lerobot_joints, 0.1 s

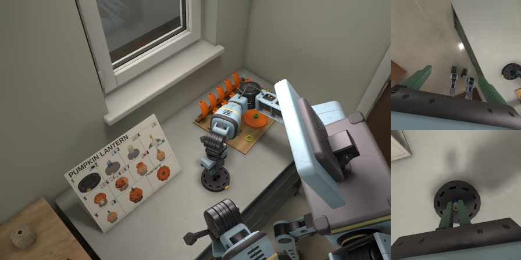R joints 105 54 -78 116 -99 93 -71, 461 -251 54, 0 0 -100, -75 -66 0, 13. L joints 152 37 -95 96 -65 100 -119, 494 179 307, 0 0 -100, 0 -100 0, 110. Torso joints 336. Base. Camera 574 527 1262, -3 -64 -77, -100 5 -1
{"right_j1.pos": 105.4, "right_j2.pos": 54.3, "right_j3.pos": -78.1, "right_j4.pos": 116.4, "right_j5.pos": -99.0, "right_j6.pos": 92.7, "right_j7.pos": -70.6, "right_grip.pos": 11, "left_j1.pos": 151.7, "left_j2.pos": 36.8, "left_j3.pos": -94.7, "left_j4.pos": 96.2, "left_j5.pos": -64.7, "left_j6.pos": 100.4, "left_j7.pos": -119.2, "left_grip.pos": 100, "t1.pos": 336.0, "forward.pos": 0.0, "left.pos": 0.0, "turn_left.pos": 0.0}

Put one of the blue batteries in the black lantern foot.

{"right_j1.pos": 105.0, "right_j2.pos": 54.3, "right_j3.pos": -78.2, "right_j4.pos": 116.3, "right_j5.pos": -99.3, "right_j6.pos": 92.4, "right_j7.pos": -70.7, "right_grip.pos": 25, "left_j1.pos": 151.7, "left_j2.pos": 36.8, "left_j3.pos": -94.7, "left_j4.pos": 96.2, "left_j5.pos": -64.7, "left_j6.pos": 100.4, "left_j7.pos": -119.2, "left_grip.pos": 100, "t1.pos": 336.0, "forward.pos": 0.0, "left.pos": 0.0, "turn_left.pos": 0.0}
